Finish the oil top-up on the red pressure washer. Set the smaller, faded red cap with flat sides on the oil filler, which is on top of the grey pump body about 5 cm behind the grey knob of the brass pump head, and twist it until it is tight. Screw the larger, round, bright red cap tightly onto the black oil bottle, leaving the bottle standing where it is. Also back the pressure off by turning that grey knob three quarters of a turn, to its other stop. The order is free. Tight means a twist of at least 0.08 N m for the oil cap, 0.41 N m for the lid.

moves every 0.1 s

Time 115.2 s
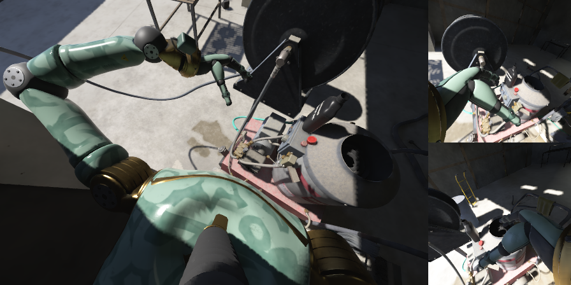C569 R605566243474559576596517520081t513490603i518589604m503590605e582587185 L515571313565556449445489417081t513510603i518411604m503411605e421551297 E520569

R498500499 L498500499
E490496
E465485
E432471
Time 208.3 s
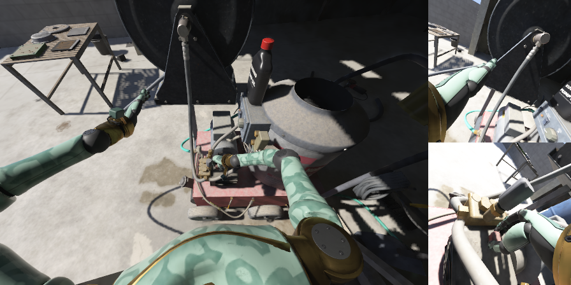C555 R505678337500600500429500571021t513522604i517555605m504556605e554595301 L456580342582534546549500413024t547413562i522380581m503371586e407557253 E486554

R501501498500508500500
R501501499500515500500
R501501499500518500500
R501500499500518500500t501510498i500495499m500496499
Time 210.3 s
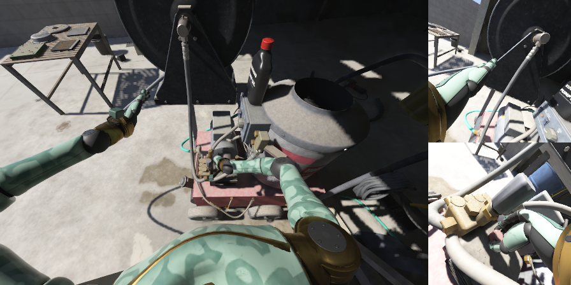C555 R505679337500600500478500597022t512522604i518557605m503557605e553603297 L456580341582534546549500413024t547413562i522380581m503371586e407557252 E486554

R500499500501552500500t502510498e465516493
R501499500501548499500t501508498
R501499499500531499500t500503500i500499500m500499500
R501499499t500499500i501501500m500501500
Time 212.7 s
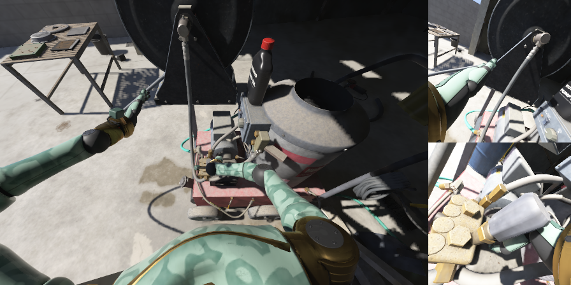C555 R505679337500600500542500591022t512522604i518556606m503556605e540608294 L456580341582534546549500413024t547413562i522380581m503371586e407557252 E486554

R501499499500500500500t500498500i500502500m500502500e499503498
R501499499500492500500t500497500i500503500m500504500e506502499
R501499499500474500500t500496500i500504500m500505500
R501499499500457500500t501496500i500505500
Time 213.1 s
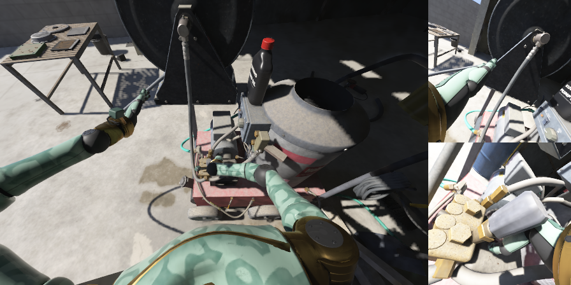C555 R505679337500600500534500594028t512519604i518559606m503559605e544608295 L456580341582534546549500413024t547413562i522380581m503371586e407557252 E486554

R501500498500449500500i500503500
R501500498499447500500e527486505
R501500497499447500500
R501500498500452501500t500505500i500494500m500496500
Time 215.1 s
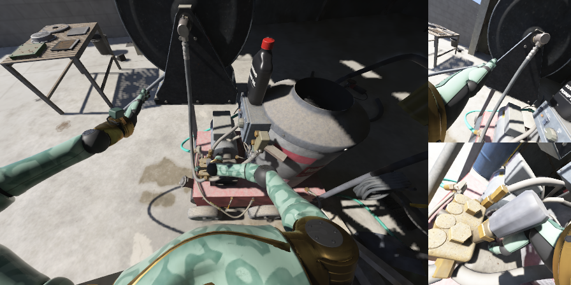C555 R505679337500600500526500597029t512518604i518560606m503560605e545608294 L456580341582534546549500413024t547413562i522380581m503371586e407557252 E486554

R501500498500449500500m500503500e533489505
R501500498500448501500i500501500
R501500497499448500500
R501500498499451500500i500501500
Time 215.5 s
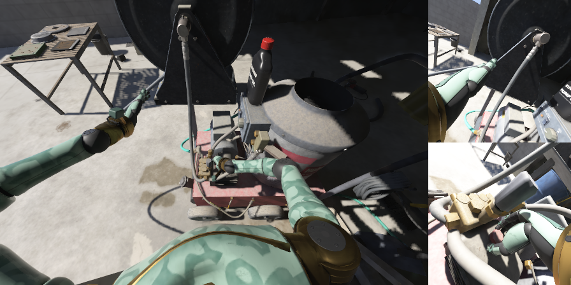C555 R505679336501600500451501587033t512517604i518562606m503562605e556601297 L456580342582534546549500413024t547413562i522380581m503371586e407557252 E486554

R501498499500470501500
R500497500501490501500
hold
hold
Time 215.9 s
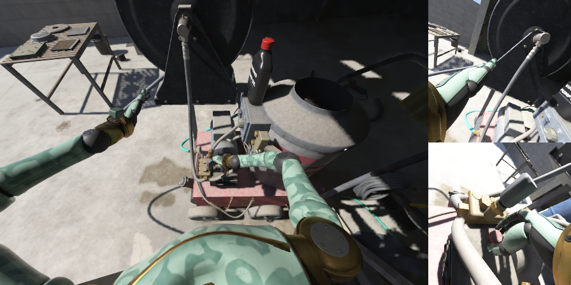C555 R505679337500600500429500571034t512517604i518563606m503563605e556597299 L456580341582534546549500413024t547413562i522380581m503371586e407557252 E486554

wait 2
R500500498t500505500i500494500m500491500
R500500498499501500500m500490500
R500500498499503501500i500494500m500495500
R500500498500508500500t500504500i500494499m500500499
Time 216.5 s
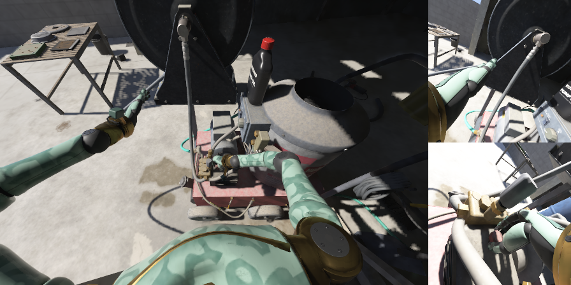C555 R505679337500600499431500572024t512520604i518557606m503556606e555597299 L456580341582534546549500413024t547413562i522380581m503371586e407557252 E486554

R500501497500525500500t501503499i500497499m500498499
R500500498500542500500t502507498i500495498m500495498
R501500500500550500500t502509498i500494499m500494499e484523489
R501500500501552500500t501510498i500493498m500493498
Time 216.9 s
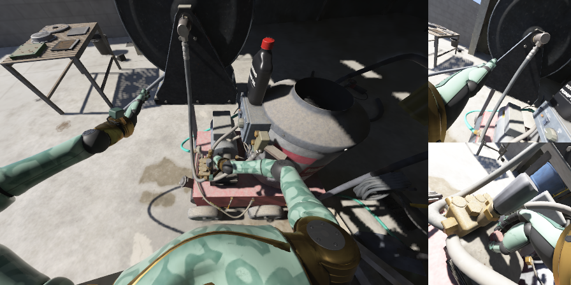C555 R504679337500600499477501597022t513522604i518555605m503556605e554605295 L456580341582534546549500413024t547413562i522380581m503371586e407557252 E486554

R501499499501552499500t500511497i499493498
R501499499500549499500t500509498i499494498m500495498
R501499498500531500500t500503500i500498500m500498500
R501499497500512500500t500499500i500501500m500501500
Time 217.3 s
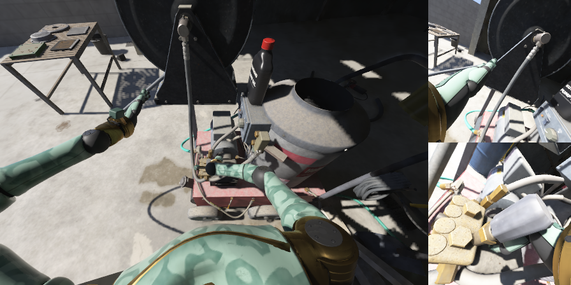C555 R505679337500600500541500591022t513522604i518556605m503557606e541609293 L456580341582534546549500413024t547413562i522380581m503371586e407557252 E486554

R501499498500500500500t500497500i500502500m500502500
R501499498500492500500t500496500i500503500m500503500
R501499498500474500500t500495500i500504500m500504500e521499502
R501500499500457500500t500497500
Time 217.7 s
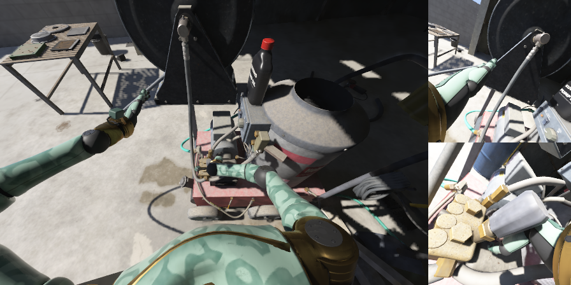C555 R505679337500600500526500597029t513518604i518560606m503560606e545609294 L456580341582534546549500413024t547413562i522380581m503371586e407557252 E486554

R501500499500449500500i500503500m500503500
R501500498500447501500m500502499
R501500497499447501500m500501499
R501500498499452500500t499504501i500495500m501494500
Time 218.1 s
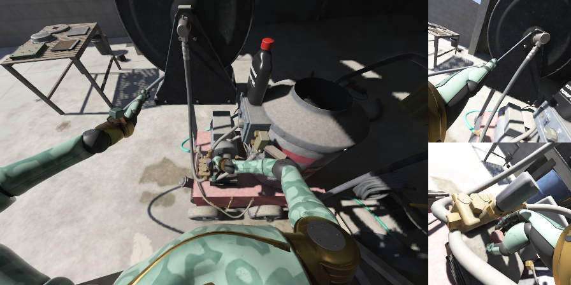C555 R504680336500600499450501587034t513517604i518563606m503563605e556602297 L456580342582534546549500413024t547413562i522380581m503371586e407557252 E486554

R501498500500471501500t499505500m501489500
R500497500501491501500i500494500m500495500
R499499498500502500500t500505500i500494500m500497500
R500501497500508500500t500502499i500498499m500498499e501509495
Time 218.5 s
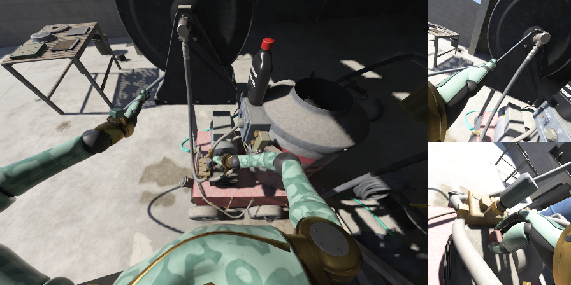C555 R505679336500600500431500572024t512520605i518557606m503557606e556598299 L456580341582534546549500413024t547413562i522380581m503371586e407557252 E486554

R500501497500524500500t501507499i499496499m500495499
R500500498500542500500t502510497i499495498m500495498
R501500500500551500500t502510498i499494499m500494498
R501500500501553500500t501511497i500493498m500493497
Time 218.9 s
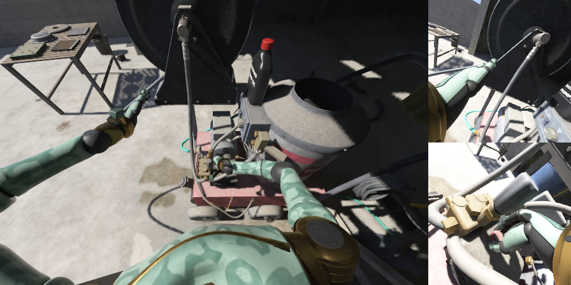C555 R504680336500600499468501595022t513522604i518556605m503557606e554606295 L456580341582534546549500413024t547413562i522380581m503371586e407557252 E486554

R501499500501553500500t501512497i500492498e463516493
R501499499500548500500t500512497
R501499498500530500500
Rm501493498
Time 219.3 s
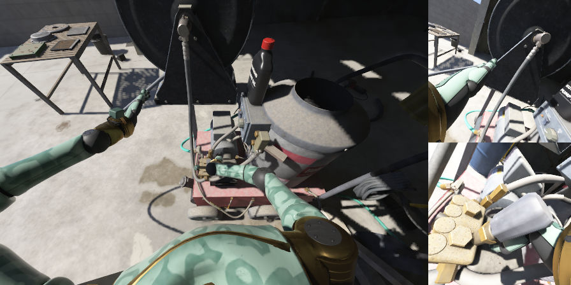C555 R505680337500600500541500591021t513523604i518556605m503557605e541610292 L456580341582534546549500413024t547413562i522380581m503371586e407557252 E486554

R501499498500501500500
hold
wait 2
R501499499500500500500
hold
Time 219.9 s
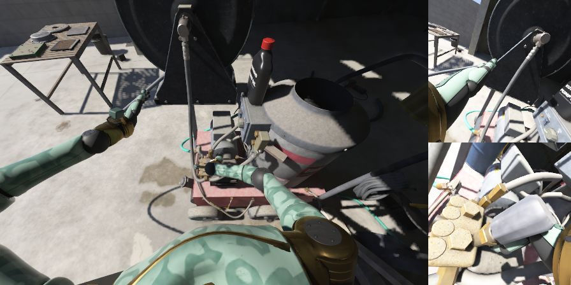C555 R505679337500600500543500590021t513522604i518556605m504557606e540610292 L456580341582534546549500413024t547413562i522380581m503371586e407557252 E486554

hold
hold
R501499499500500500500
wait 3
R501499498t500508498i499495498m500495498
Rt500502500i500499500m500498500
R501499498500498500500t500499500i500501500m500501500
R501499498500492500500t500498500i500502500m500502500
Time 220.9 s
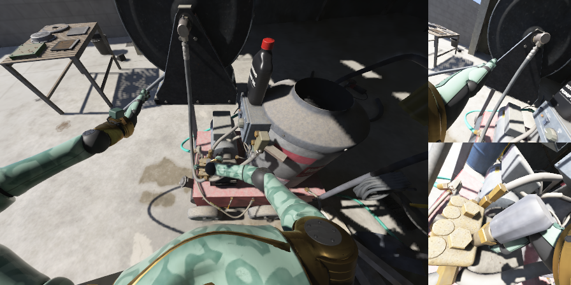C555 R505679337499600500540500592024t513521605i519557605m504558606e540610292 L456580341582534546549500413024t547413562i522380581m503371586e407557252 E486554

R501499498500475500500t500497500i500503500m500503500
R501500498500457500500t500495500i500504500m500505500
R501500498500449500500i500504500m500504499
R501500498500448500500e527486505
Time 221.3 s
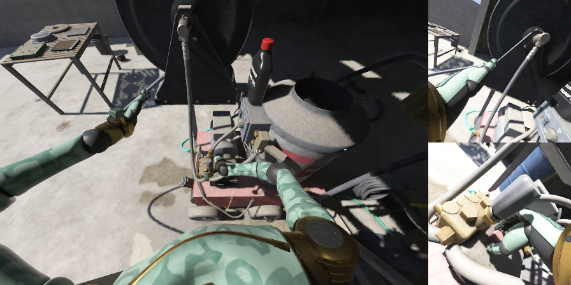C555 R505680337500600500478500598033t513517605i519562605m504563606e552606295 L456580342582534546549500413024t547413562i522380581m503371586e407557252 E486554

R501500498500449500500i499502500
R500499498499452501500
R501498499500469501500
R501497500501489501500
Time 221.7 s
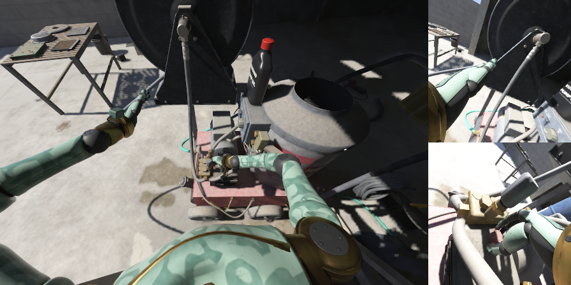C555 R505679337500600500429500571035t513516605i518563605m504563605e556599298 L456580342582534546549500413024t547413562i522380581m503371586e407557252 E486554

R500499498
R500500498
hold
Rt500504500i500496500m500497500
Rt500505500i500489500m500489500
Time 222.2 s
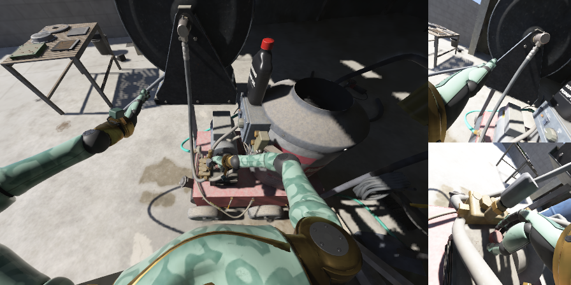C555 R505679337500600500429500571031t513518605i518561605m504562605e556598299 L456580341582534546549500413024t547413562i522380581m503371586e407557252 E486554

R500500498500502500500t500505500i500495500
R500500498500503500500t500505500i500494500m500495500
R501500497500506500500t500502499i500497499m500500499
R501500497500515500500t501507498i500494498m500498498
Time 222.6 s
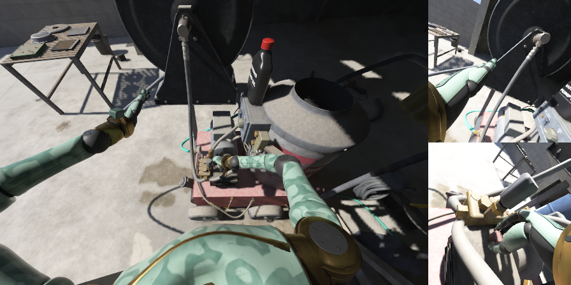C555 R505679336500600500435500576024t513520604i518556606m504557606e556599298 L456580341582534546549500413024t547413562i522380581m503371586e407557252 E486554

R501500498500525500500t501512497i500491497m500495498
R501500499501530499500t501512497i499490497m500494498
R501500499501531499500e490516492
R501499499500532500500t503511497m500494498
